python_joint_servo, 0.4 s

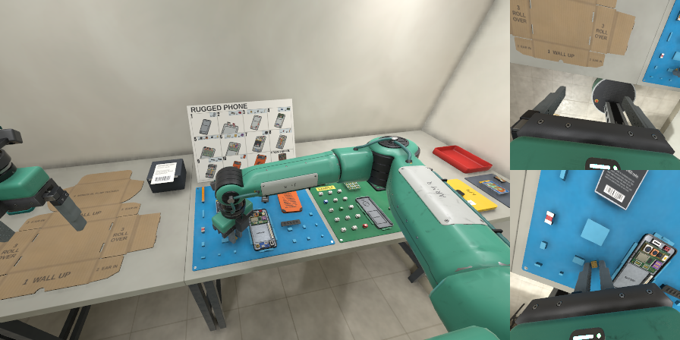R joints 86 23 -98 109 -97 82 49, 494 -26 15, 0 0 -100, 60 -80 0, 16. L joints 104 69 -82 125 -73 104 -122, 432 324 236, 0 0 -100, 0 -100 0, 110. Torso joints 601. Base. Camera 139 -15 550, 77 -15 -62, -19 -98 0
right.servo_j([1.498, 0.410, -1.708, 1.896, -1.694, 1.435, 0.860])
right.gripper.move(0.016)
left.servo_j([1.818, 1.209, -1.430, 2.186, -1.279, 1.819, -2.121])
left.gripper.move(0.110)
torso.move(0.601)
base.move(0.000, 0.000, 0.000)

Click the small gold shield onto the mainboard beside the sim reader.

right.servo_j([1.493, 0.414, -1.708, 1.899, -1.699, 1.427, 0.859])
right.gripper.move(0.009)
